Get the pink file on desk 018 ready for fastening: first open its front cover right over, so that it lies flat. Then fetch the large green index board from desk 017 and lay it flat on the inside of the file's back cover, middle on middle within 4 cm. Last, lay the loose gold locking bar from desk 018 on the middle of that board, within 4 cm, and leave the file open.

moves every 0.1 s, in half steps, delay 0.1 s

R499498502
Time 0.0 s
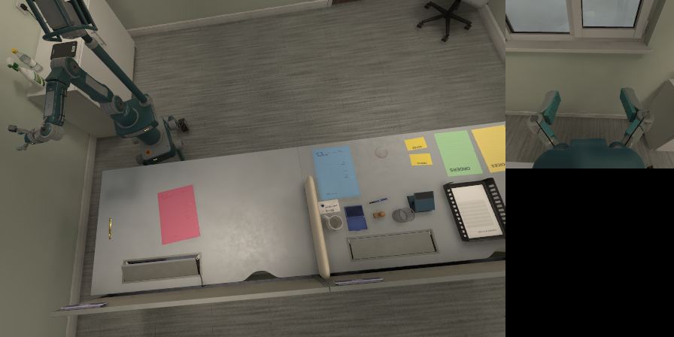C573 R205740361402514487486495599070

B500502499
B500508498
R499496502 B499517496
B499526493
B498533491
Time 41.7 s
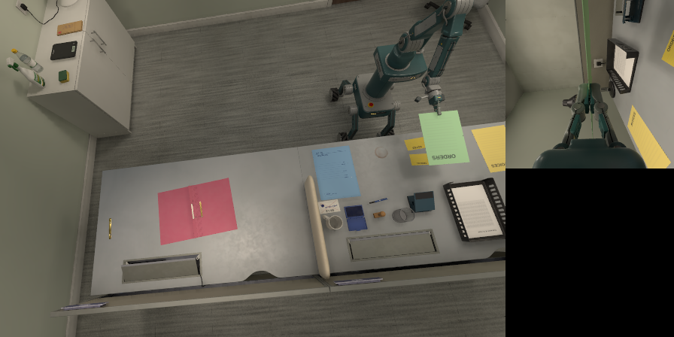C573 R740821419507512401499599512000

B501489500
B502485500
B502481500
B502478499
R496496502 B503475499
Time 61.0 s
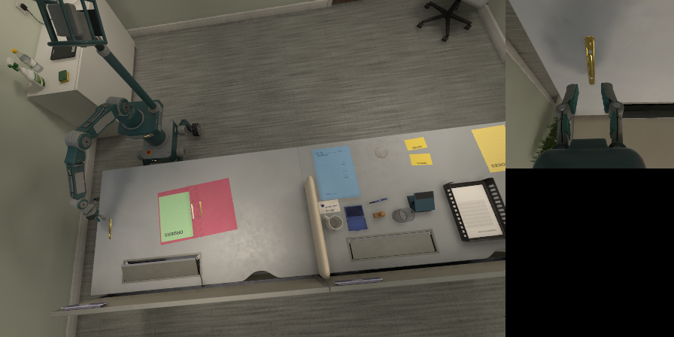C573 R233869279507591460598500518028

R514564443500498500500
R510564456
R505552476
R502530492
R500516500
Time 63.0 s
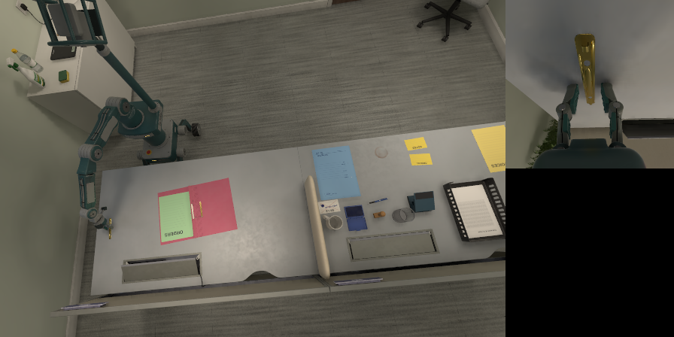C573 R236886267507591460598500519027

R500508502502500500490
R498508504502500500491
R500508504500500500491
R500508504500500500493
R500508504502500500493
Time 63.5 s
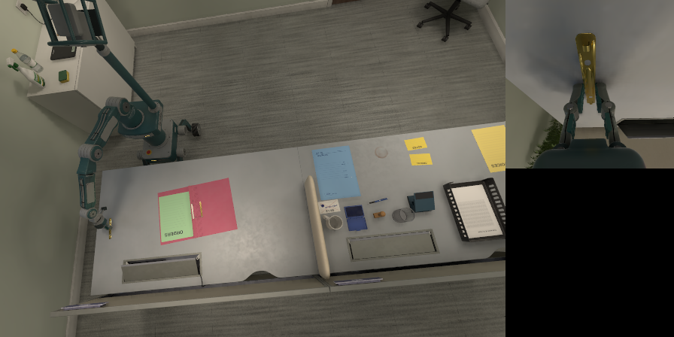C573 R235886267507591459598500518013

R500502502502500500493
R500492504
R500474504
R500452502
R500456502
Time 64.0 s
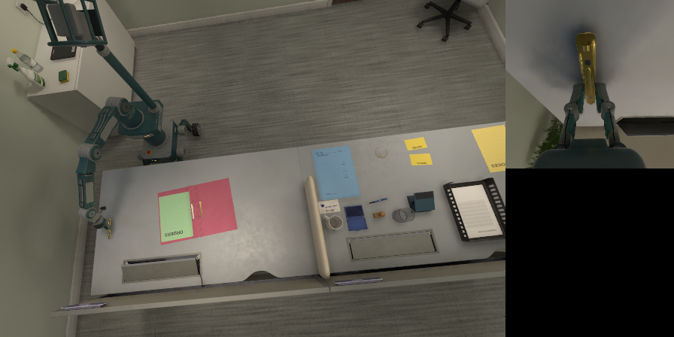C573 R236883267507591460598500518013

R500476500
hold
R500496502
hold
hold
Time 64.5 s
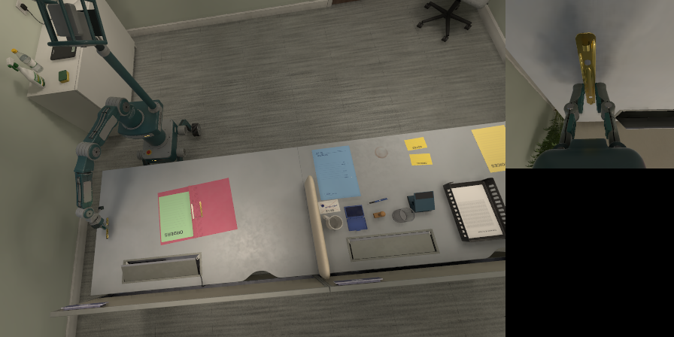C573 R236879267507592460598500518013

R546484508
R593472515
R617470518
R617480520
R619484520
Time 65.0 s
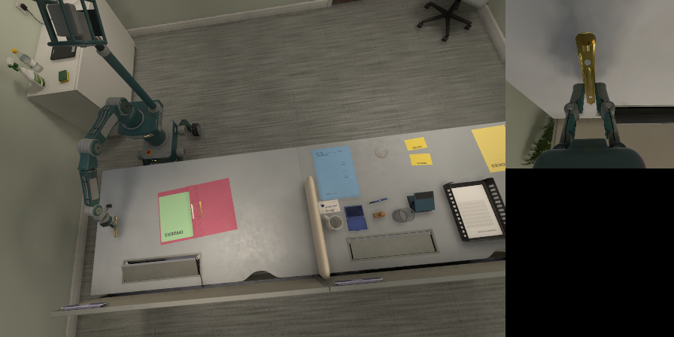C573 R255874270507591460598500518013

R617486518
R617488518
R617490518
R617492520
R615494520
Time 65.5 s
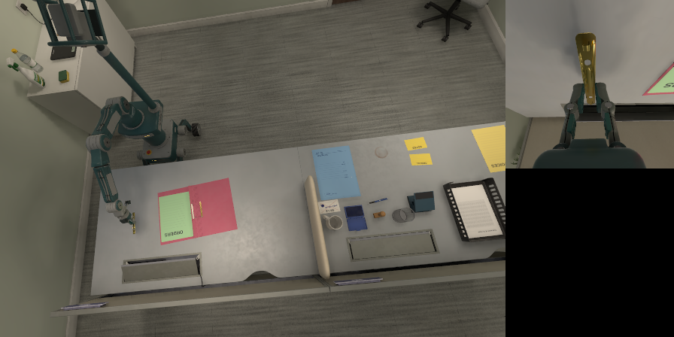C573 R287872275507592460598500518013

R615496518
R615498518
R615500518
R615504518
R615510518
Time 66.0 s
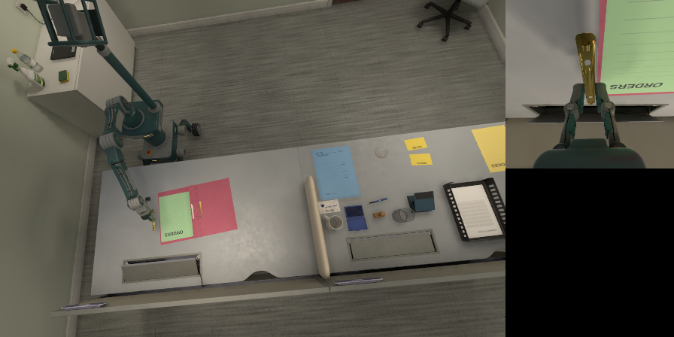C573 R319872280507592460598500518013

R613518520
R603534518
R587550515
R548544508
R514524504
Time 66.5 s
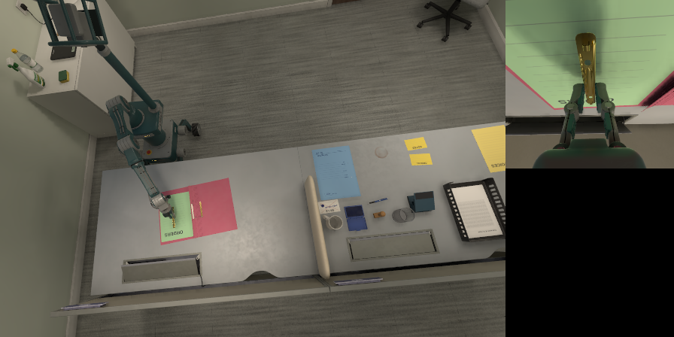C573 R346882285507592461598500518013

R498510502
R496504502
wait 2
R498496502
hold
R498496502498500500523
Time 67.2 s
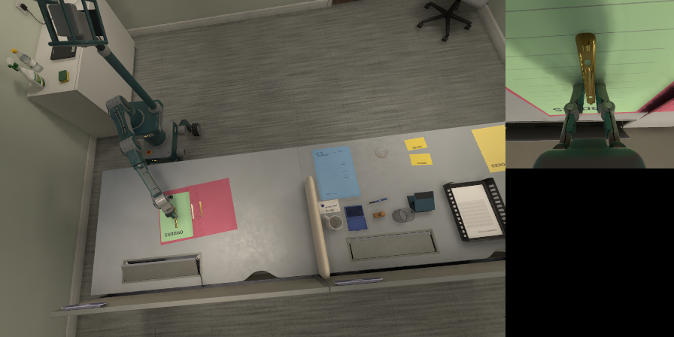C573 R347885285508592460598500518013

hold
hold
hold
R498494502
R498482506
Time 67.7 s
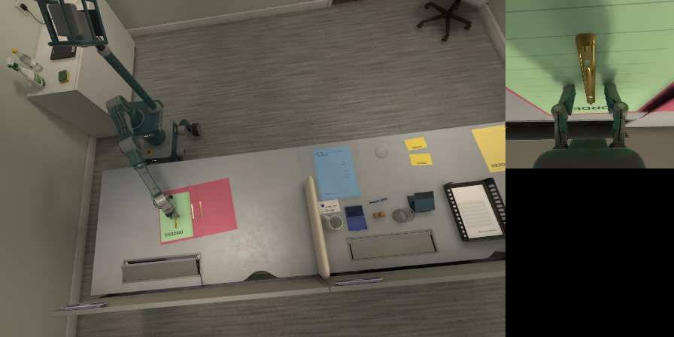C573 R347885285508591460598500518036

R496464512
R495436522
R493414528
R493400532
R493396534
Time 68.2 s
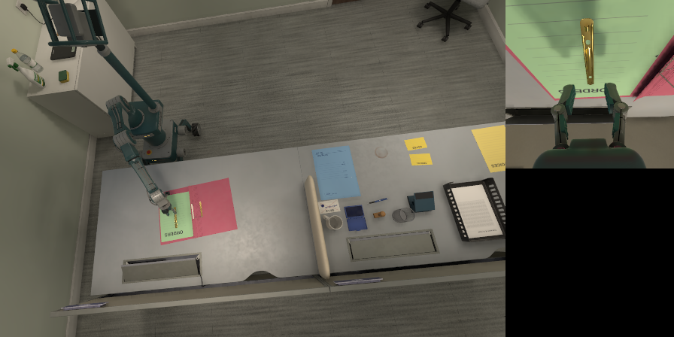C573 R346871289508591459598500518036

R493396534
R493408532
R495444520
R496478508
hold
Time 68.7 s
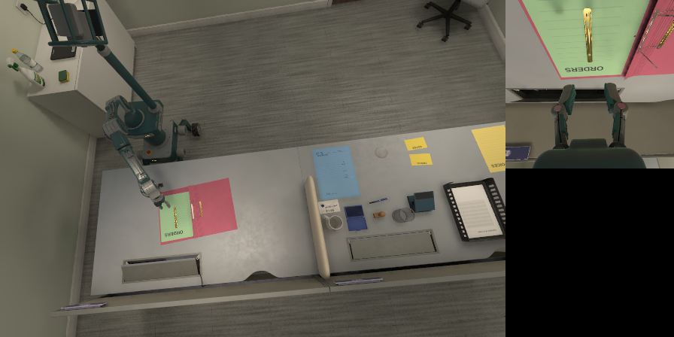C573 R344850296508591460598500518036

R498496500
hold
hold
hold
hold
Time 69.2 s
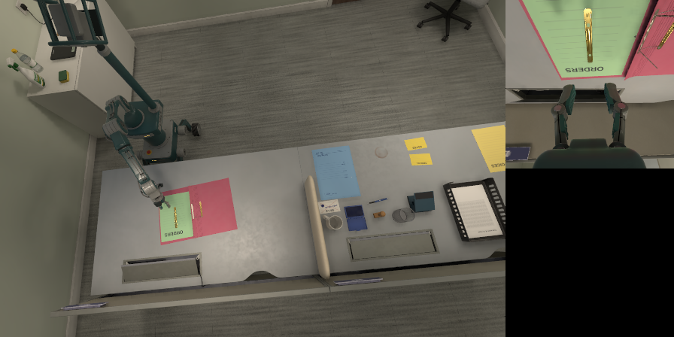C573 R344850296508591460598500518036

hold
hold
hold
hold
hold
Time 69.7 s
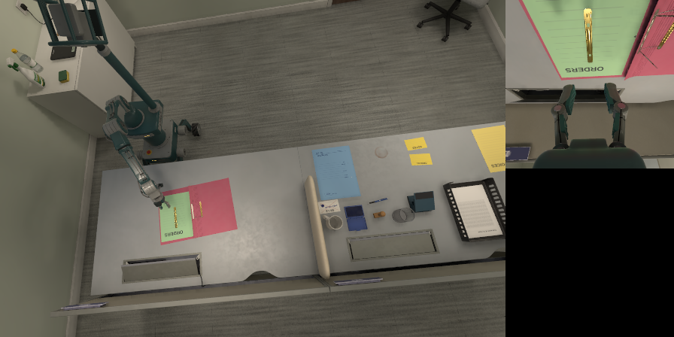C573 R344850296508591460598500518036

done
